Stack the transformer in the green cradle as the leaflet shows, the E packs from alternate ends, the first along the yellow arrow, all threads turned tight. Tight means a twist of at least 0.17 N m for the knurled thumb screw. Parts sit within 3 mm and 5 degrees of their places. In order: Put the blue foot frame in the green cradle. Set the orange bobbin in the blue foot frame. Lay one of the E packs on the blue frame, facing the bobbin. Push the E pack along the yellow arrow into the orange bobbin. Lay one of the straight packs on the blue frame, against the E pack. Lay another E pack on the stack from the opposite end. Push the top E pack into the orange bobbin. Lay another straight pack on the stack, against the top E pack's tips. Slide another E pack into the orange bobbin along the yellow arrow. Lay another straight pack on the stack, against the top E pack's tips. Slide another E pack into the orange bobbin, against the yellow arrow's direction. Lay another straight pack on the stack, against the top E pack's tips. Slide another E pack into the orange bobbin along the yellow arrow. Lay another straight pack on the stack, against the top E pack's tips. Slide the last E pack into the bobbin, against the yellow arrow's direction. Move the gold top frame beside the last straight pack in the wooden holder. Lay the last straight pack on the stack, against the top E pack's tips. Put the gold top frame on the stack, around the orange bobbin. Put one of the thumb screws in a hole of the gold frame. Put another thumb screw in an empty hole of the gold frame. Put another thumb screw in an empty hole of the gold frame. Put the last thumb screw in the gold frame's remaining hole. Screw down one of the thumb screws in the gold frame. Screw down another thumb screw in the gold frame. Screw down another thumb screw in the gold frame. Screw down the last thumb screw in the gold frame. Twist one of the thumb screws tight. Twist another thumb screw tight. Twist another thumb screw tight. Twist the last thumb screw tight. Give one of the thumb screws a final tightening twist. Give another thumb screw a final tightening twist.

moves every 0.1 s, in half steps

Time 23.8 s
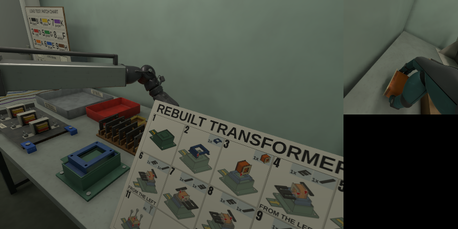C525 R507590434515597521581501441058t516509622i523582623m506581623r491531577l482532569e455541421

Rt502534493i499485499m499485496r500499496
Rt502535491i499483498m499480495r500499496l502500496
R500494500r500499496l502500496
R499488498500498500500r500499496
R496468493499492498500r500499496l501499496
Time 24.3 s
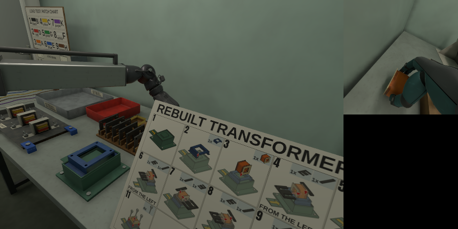C525 R507588434514597522582501442056t516511623i523582623m506581623r491530572l483531563e455540421

R488446484497482499500
R479428470498470501500r500499496l500499496
R471416457498462501500r500499496
R464422445498458501500
R456444436497456502500t501534491r500500496l501501498
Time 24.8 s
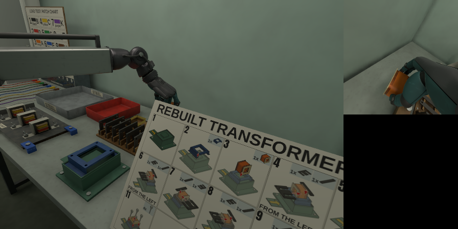C525 R499570423506597523596501472056t516511623i523582623m506582623r492528567l483530558e448524405

R448470426497454502500
R443484418497454502500
R439494413497454502500r500500497
R439496413497454502500
R439496416497454502500
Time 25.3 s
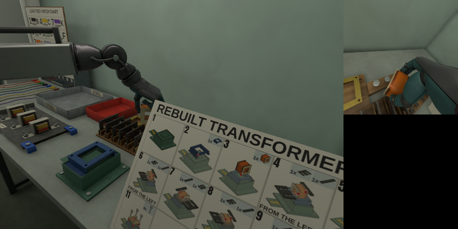C525 R482567400495598520599501516056t515511623i523582623m506582623r492528565l483531556e436521374

R439494416498454504500
R440494415498454504500
R440496415497454502500
R439496416495454503500
R439496416496454505500
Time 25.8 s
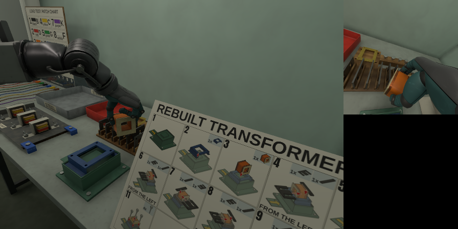C525 R465566375487598513582504557056t515511623i523582623m506582623r492528565l483531556e427519347

R439496416496454505500
R440498417496456505500
R445500426498460504500
R454502437498464504500
R470506460497476502500
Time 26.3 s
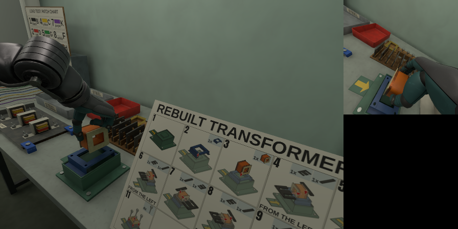C525 R450567355483598505555506583056t515511623i523582623m506582623r492528565l483531556e422519326

R486508481497488502500
hold
R500500500
hold
hold
R502502503498500501500
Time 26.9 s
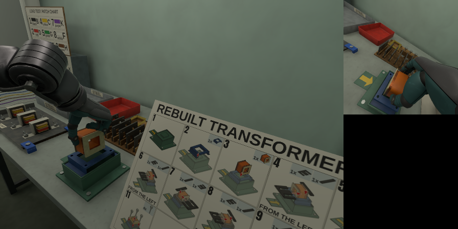C525 R449568353482598503553507585056t515511623i523582623m506582623r492528565l483531556e421520324

R502506503496500500500
R500508504496500500500
R501508506
R501506506
R500502504
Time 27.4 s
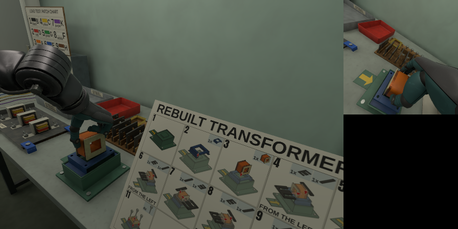C525 R449571354481598501553509585056t515511623i523582623m506582623r492528565l483531556e422522326

R501500502506500501500
R501500497511502503500
R501504494512502504500
R501506494510500505500t503534491
R502508496507500503500
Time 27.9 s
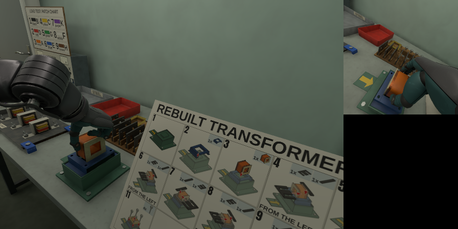C525 R449572353478597510553503585056t515511623i523582623m506582623r492528565l483531556e423525322

R502510499503500501500
R501510502
R501506502
R501502502
hold
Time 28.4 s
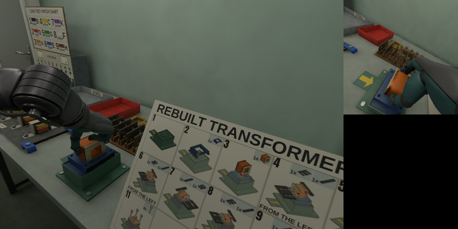C525 R450575353478597511553502585056t515511623i523582623m506582623r492528565l483531556e424527321

hold
R498502501t501518497i500491500m500489498r500500499
Rt500501500i500501500m500501500r500500501l500500501
Rt500499500r499500500l499500500
Rt500499500r500500499l500500499
Rt500499500i499500500m499500500r500500499l501500500
R501500502i500501500m500501500l501500500
Rt500496500i500505500m500504500r500500501l500500501
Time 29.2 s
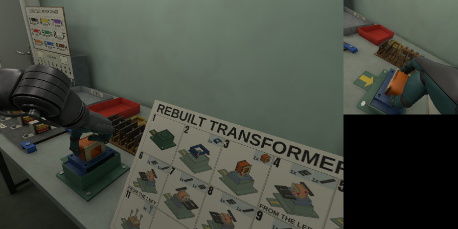C525 R450575353478597511553502585061t515508623i523584623m506584623r492528565l483531556e424527321

Rt500494499i501508499m501509499r500501505l500500506
Rl500499507
Ri500504500m500505500l500500507
Rt500499500m500501500r499502507l500500507
Rr499502506l499502508
